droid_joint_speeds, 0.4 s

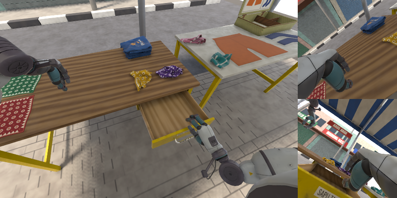R joints 29 80 -77 131 -87 -72 130, 429 -293 827, 82 14 -55, 54 9 83, 30, tips 21 33 153, 29 83 154, 6 83 154. L joints 72 61 -43 122 47 -84 52, 685 302 1006, 1 1 -100, -100 -8 -1, 30, tips 21 -33 153, 30 -83 154, 6 -83 155. Torso joints 459. Base. Head -12 52. Camera 200 -16 1410, 60 -13 -79, -21 -98 0

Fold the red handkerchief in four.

[0.31, 0.10, 0.28, 0.05, 0.62, 0.70, -0.14, 0.75, 0.000, 0.000, 0.000, 0.000, 0.000, 0.000, 0.000, 0.000, 0.000, 0.00, -0.03, -0.02, 0.02, -0.02, -0.02, 0.01, 0.74, 0.000, 0.000, 0.000, 0.000, 0.000, 0.000, 0.000, 0.000, 0.000, 0.000, 0.000, 0.000, 0.000, 0.00, 0.00]
